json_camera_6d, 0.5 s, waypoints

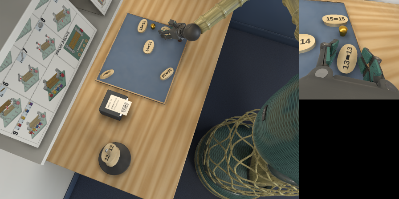R 98 -396 1542, -49 -27 83, 73 -64 22, 68. Base. Camera 1369, 0 -32 -95
{"arm": {"position": [0.098, -0.396, 1.542], "rotation": [-0.477, -0.717, -0.508, 0.731, -0.644, 0.223], "gripper": 0.068}, "base": [0.000, 0.000, 0.000]}

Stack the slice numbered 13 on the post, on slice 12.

{"arm": {"position": [0.098, -0.396, 1.541], "rotation": [-0.477, -0.717, -0.508, 0.731, -0.644, 0.223], "gripper": 0.044}, "base": [0.000, 0.000, 0.000]}
